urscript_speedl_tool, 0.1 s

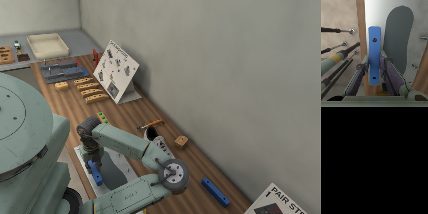R -190 842 600, 0 100 0, 83 0 56, 23. Base. Camera 916, 8 61 79, 99 -13 0

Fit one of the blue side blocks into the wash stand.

speedl(in_tool([0.008, -0.005, 0.020, 0.07, -0.05, 0.00]), a=5)
rq_move(230)
set_base([0.000, 0.000, 0.00])
